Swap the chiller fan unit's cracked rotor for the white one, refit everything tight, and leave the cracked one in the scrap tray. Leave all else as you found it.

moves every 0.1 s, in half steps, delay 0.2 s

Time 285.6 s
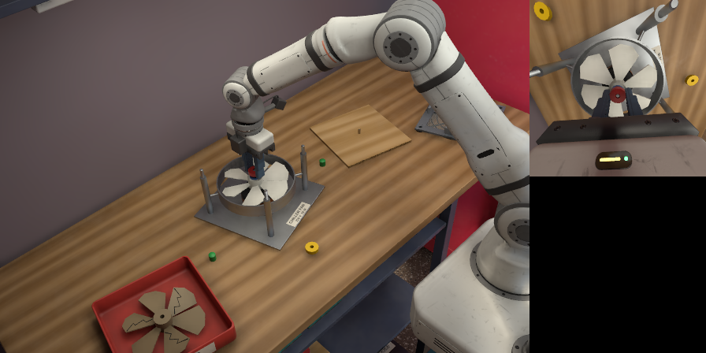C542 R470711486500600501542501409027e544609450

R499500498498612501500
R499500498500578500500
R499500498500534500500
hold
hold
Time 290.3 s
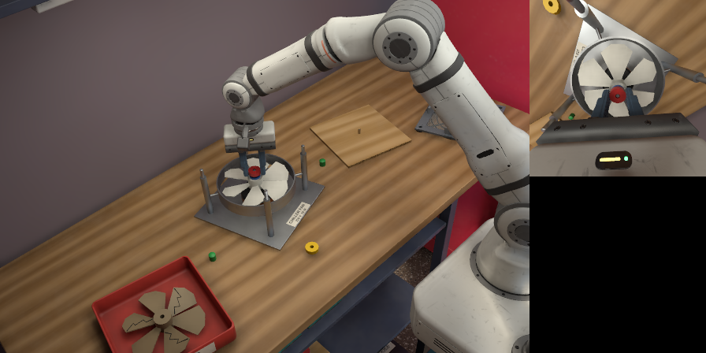C542 R470711486500600500400500508029e544609450

R500500500500608500500
R500500500500610500500
R500500500500610500500
R500500500500610500500
R500500500500610500500
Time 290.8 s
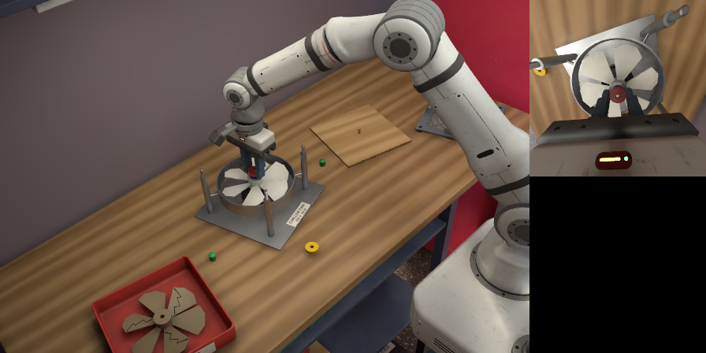C542 R470711486500600500449500586029e544609450

R499500498500610500500
R499500498500610500500
R499500498500610500500
R499500498498610501500
R499500498498610501500
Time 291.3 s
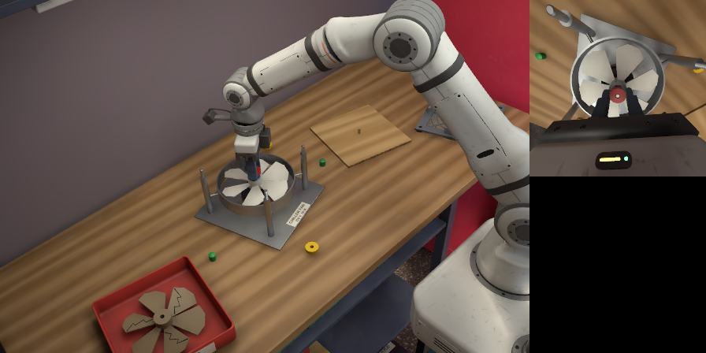C542 R470711486500600501544499590029e544609450

R499500498500610500500
R499500498498610501500
R499500498498610501500
R499500498500610500500
R499500498498606501500
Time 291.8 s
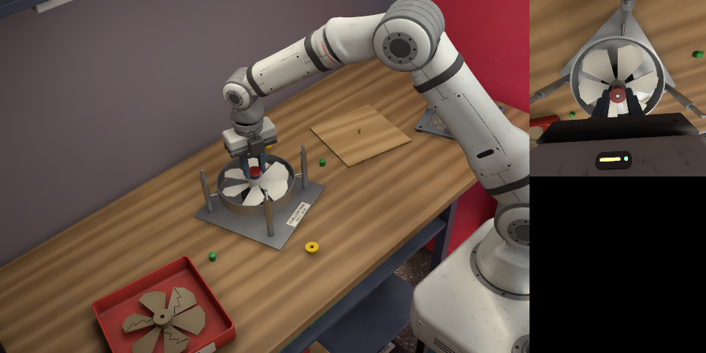C542 R470711486500600500599500513029e543609450

R499500498499574503500
R499498498500534500500
hold
hold
R499498498501514502500
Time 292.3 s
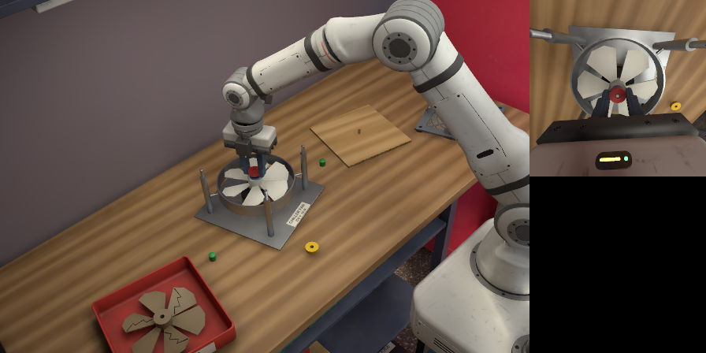C542 R470711486501600500592500461029e543609450

R499498498501530502500
R499498498500538500500
R499498498498540501500
R499498498501540502500
R499498498501542502500
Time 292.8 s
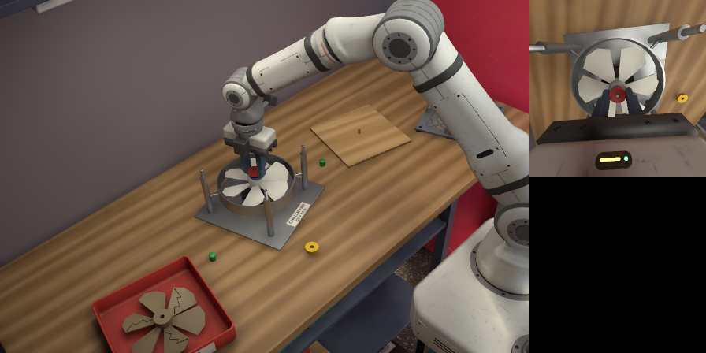C542 R470711486501600500582500443029e543609450

R499498498500542500500
R500498500498540501500
R502498499500540500500
R502498499500540500500
R502498499500540500500
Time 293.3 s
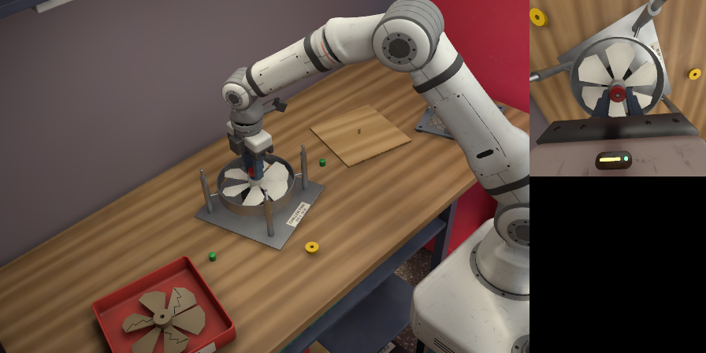C542 R470711486500600500553500415027e544609450

R502498499500538500500
R502498499500494500500
hold
hold
hold
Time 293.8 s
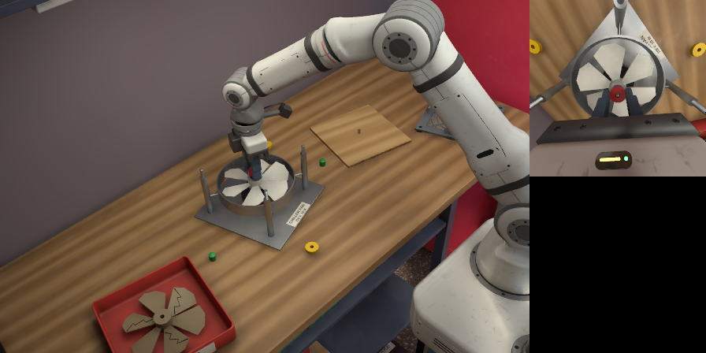C542 R470711486500600500544500410027e544609450

R499500498500500500500
R499500498500502500500
R499500498500510500500
R499500498500520500513
R499500498500518500500
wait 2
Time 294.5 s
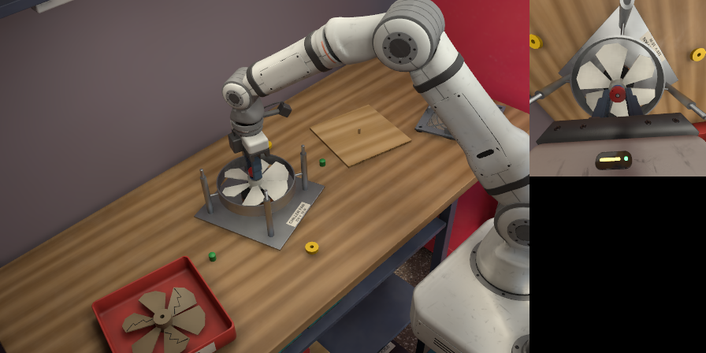C542 R470711486500600500538500407029e543609450

hold
hold
R503470501500494500506
R506440504500484500500
R523418511500468500500
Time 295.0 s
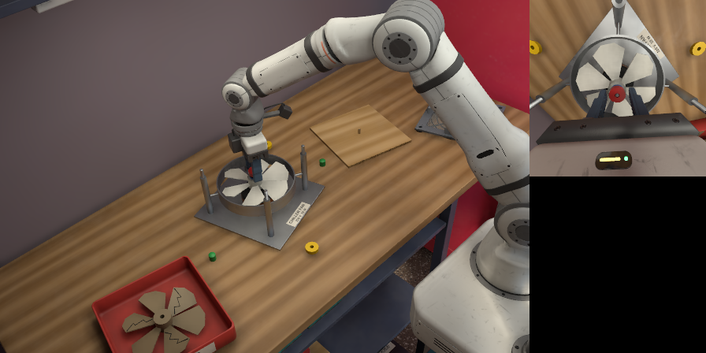C542 R470711486500600500535500406044e544608449

R546418521500454500500
R570440534500448500500
R589468544500448500500
R599488548499446498500
R602496550499446498500
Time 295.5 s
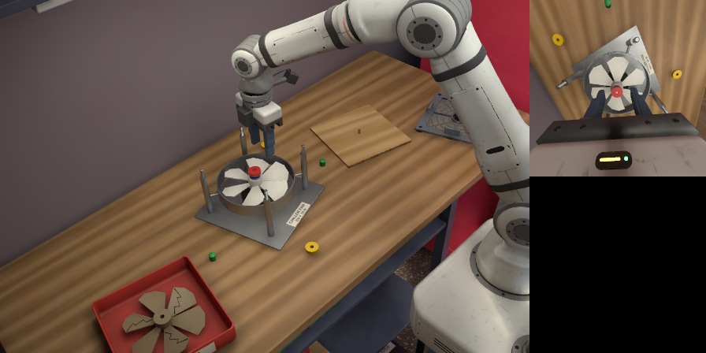C542 R483693493500600500569501427046e557600448

R599500548500446500500
R599500548500446500500
R601500548502446499500
R602500550502446499500
R602500550502446499500
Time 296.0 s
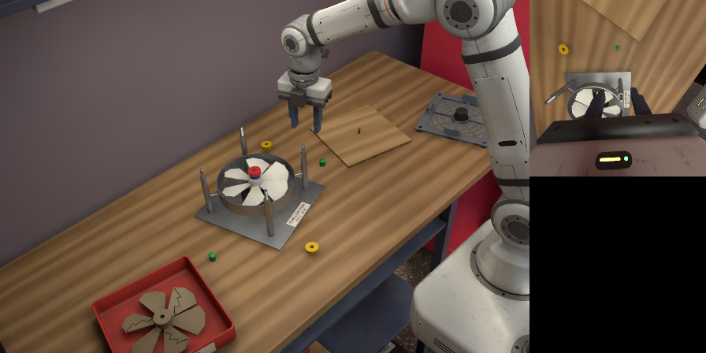C542 R507693504499600500593500464046e571595448

R600500550499446498500
R599498548499446498500
R599500548501446497500
R600500550502446499500
R602500550502446499500
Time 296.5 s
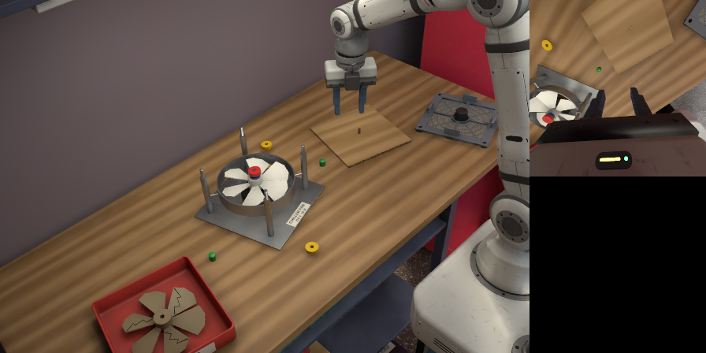C542 R536693518500600500599500516046e582592450

R602500550500446500500
R601498548501446497500
R599500548501446497500
R599500548502446499500
R600500550500446500500
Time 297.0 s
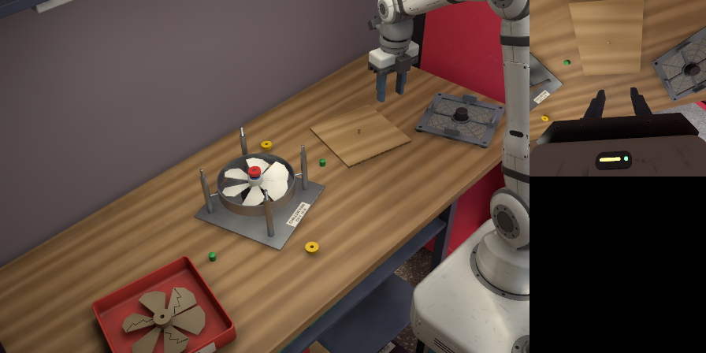C542 R562693531500600500580500560046e589592453

R602500550501446497500
R602502550501446497500
R599502548502446499500
R597514547500446500500
R594530546499446498500
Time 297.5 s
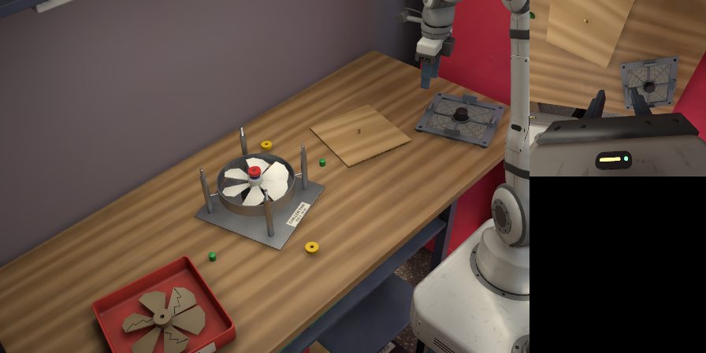C542 R588693544499600500542500591046e596595461

R582554542501446497500
R568574532502446499500
R544586522502450499500
R524586512502456499500
R510572505502464499500
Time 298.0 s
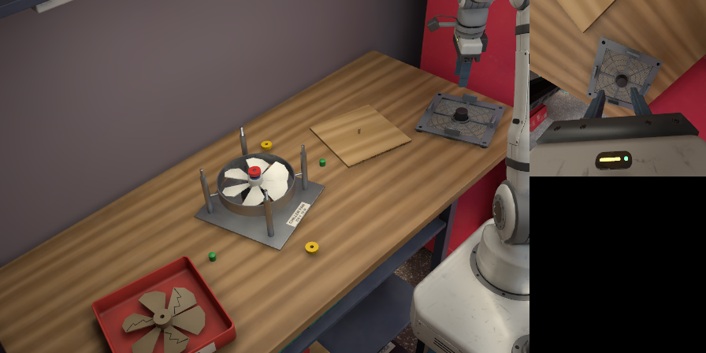C542 R607708554499600500496500600046e603602475

R503552501500474500500
R500530500500484500500
R500516500500492500500
hold
hold
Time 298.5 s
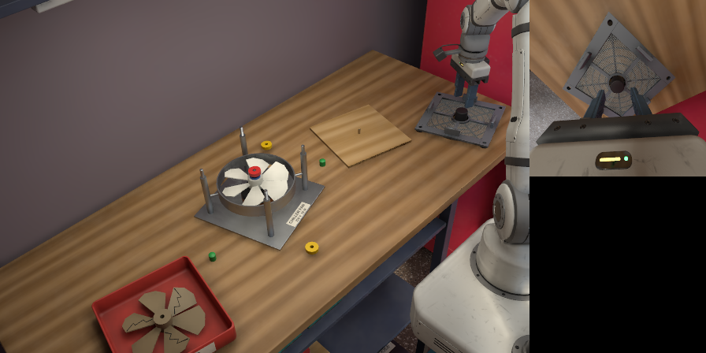C542 R608720555500600500475500597046e604606481

hold
hold
R500500500
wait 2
R500522500
R502542499501500497500
R502550499
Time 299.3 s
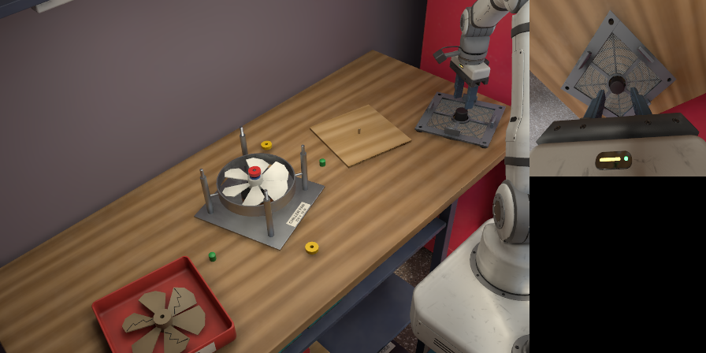C542 R608723555500600500475500597046e604607482

R500542500
R500528500
R500516500
R500506500
hold
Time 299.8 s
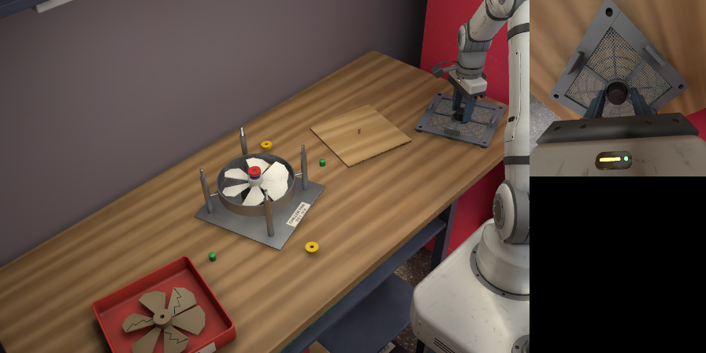C542 R609731555501600500475500597046e605610486

hold
R500500500500500500474
hold
hold
hold
hold
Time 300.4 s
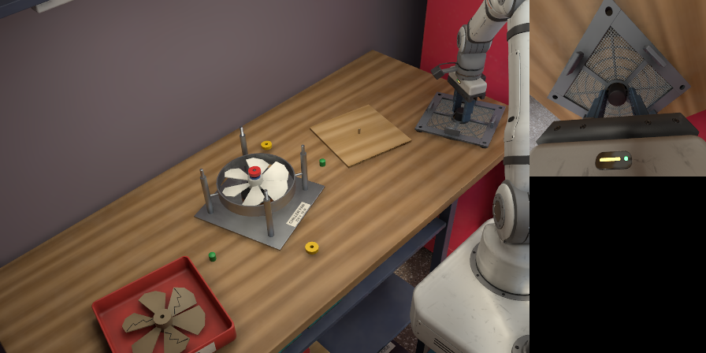C542 R609732555501600500475500597032e605610486

hold
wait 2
R500470500
R500440500
R499408498
R495394498
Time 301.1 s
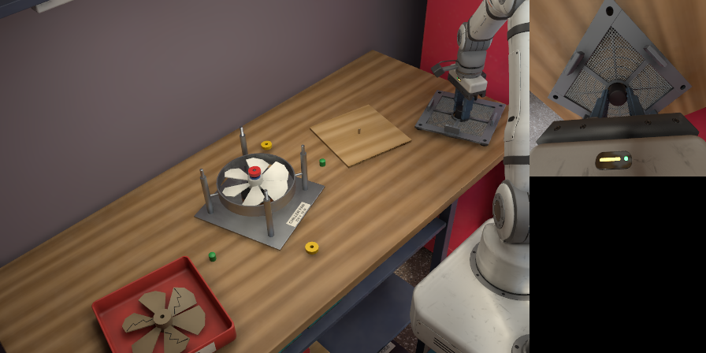C542 R609724555501600500475500597031e604608483

R485388493
R474394486
R455406476
R437420468
R419442460
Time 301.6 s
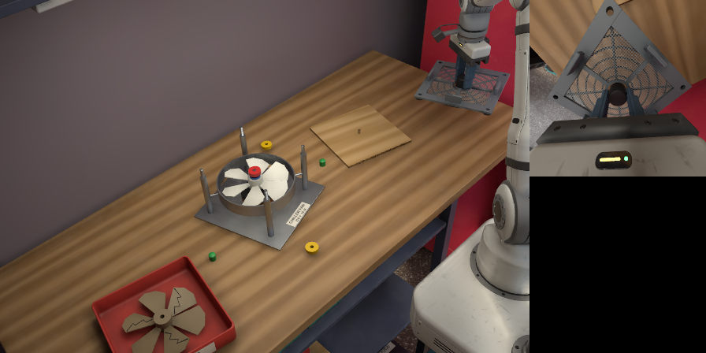C542 R603700552501600500475500597031e601599469

R407462456
R402482454
R401492452
R401498452
R401498452
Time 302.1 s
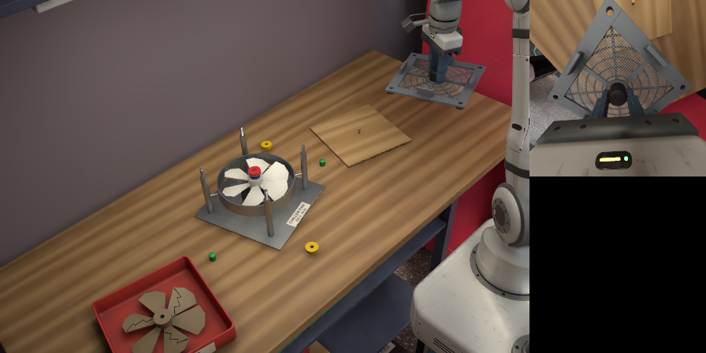C542 R580691540501600500475500597031e594593457

R401500452
R401500452
R399500452
R399500452
R400500450
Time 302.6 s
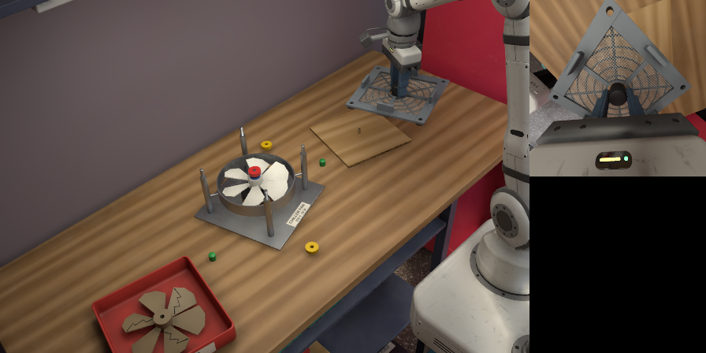C542 R554691528501600501475500597031e587592451

R400498450
R401498452
R399500452
R399500452
R401500452
